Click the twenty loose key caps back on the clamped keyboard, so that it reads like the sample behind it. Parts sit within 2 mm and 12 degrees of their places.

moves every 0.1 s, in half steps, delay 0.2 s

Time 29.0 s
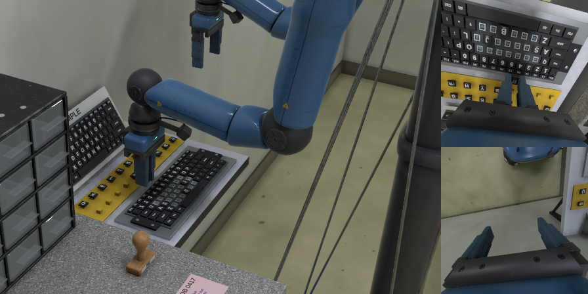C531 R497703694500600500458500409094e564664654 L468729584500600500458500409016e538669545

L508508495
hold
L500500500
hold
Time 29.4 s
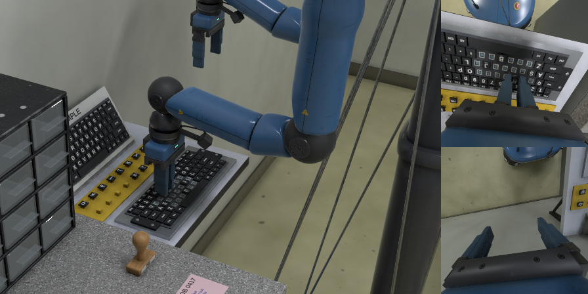C531 R497703694500600500458500409094e564664654 L477731581500600500458500409016e546669540

L502500500
L502506500
L500510500
L498510500
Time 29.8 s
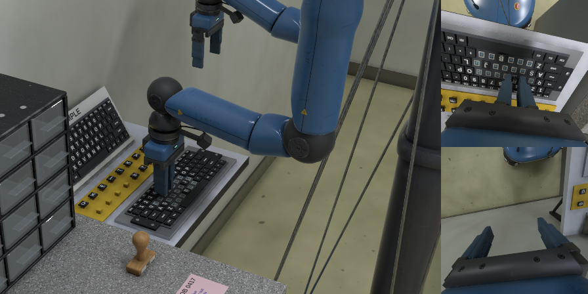C531 R497703694500600500458500409094e564664654 L477731581500600500459500409016e546669540

L498506500500502500509
hold
hold
hold
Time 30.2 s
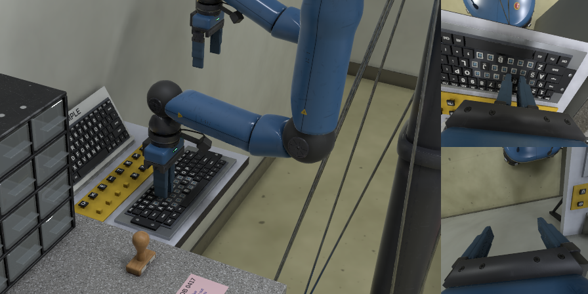C531 R497703694500600500458500409094e564664654 L477733581500600500458500409016e546669541

L500500500
hold
hold
L500494504
L502490506
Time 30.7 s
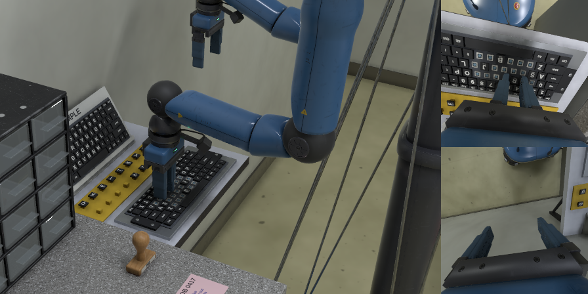C531 R497703694500600500458500409094e564664654 L477733581500600500458500409025e546669541

L507494514
L511500519
L509508515
L502512506
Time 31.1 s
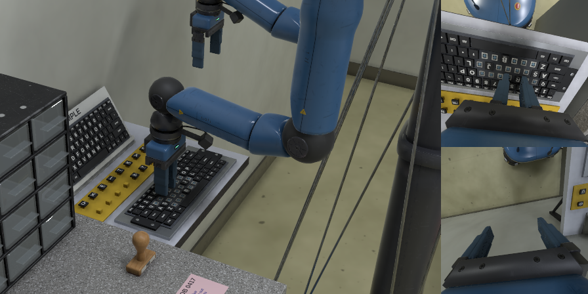C531 R497703694500600500458500409094e564664654 L478732583500600500458500409025e546669541

L500508500
hold
hold
hold
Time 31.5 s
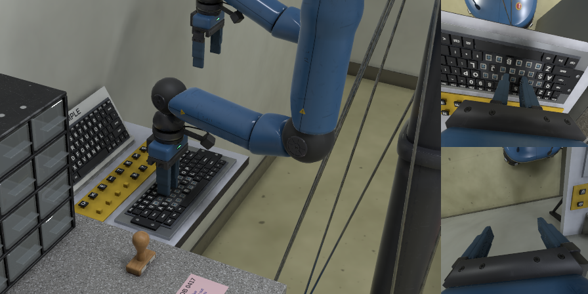C531 R497703694500600500458500409094e564664654 L479733584500600500458500409025e545669541

hold
L500496500
L492488505
L464478524
L435474546
L423486555
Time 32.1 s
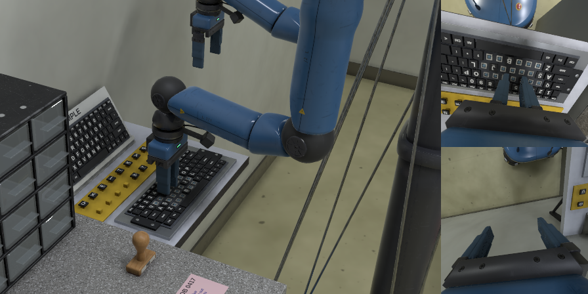C531 R497703694500600500458500409094e564664654 L478732585500600500458500409025e545669541

L425500553
L448506535
L475506518
hold
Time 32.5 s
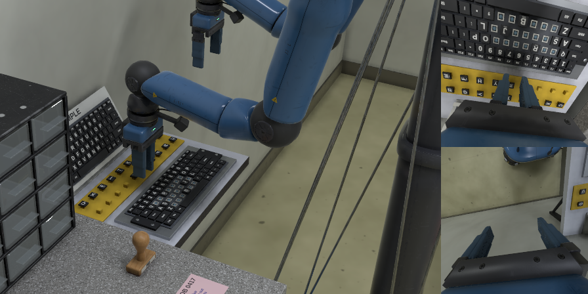C531 R497703694500600500458500409094e564664654 L462729596500600500458500409025e529667552

hold
L502500498
hold
L500502500
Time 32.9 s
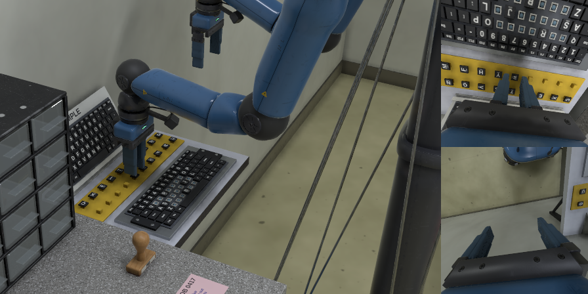C531 R497703694500600500458500409094e564664654 L459730598500600500458500409025e526666554

L500512500
L500522500500498500500
L500518500
hold
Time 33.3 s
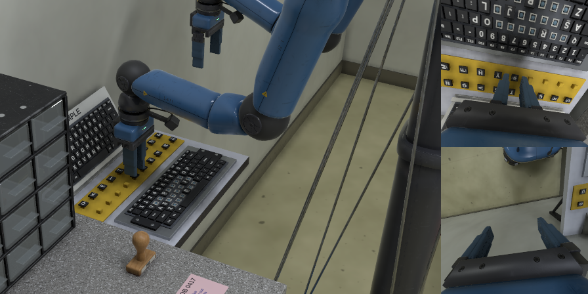C531 R497703694500600500458500409094e564664654 L459731598500600500458500409025e526666554

L500502500
L500500500500500500489
hold
hold
